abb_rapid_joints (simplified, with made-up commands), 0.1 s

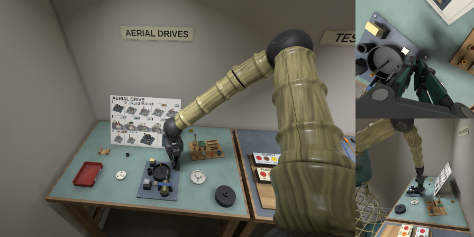R joints 116 43 30 115 -88 -46 -108, 628 -282 895, -1 0 -100, -18 -98 0, 9. Torso joints 775. Base. Head -28 39. Camera 126 -40 1634, 69 -36 -63, -46 -89 0
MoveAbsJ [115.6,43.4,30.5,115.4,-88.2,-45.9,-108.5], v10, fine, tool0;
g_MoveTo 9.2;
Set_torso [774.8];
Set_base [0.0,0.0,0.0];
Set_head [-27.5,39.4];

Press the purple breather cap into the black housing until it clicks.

MoveAbsJ [114.8,43.0,30.2,115.0,-88.8,-45.2,-108.1], v60, fine, tool0;
g_MoveTo 0.0;
Set_base [0.1,0.0,0.0];
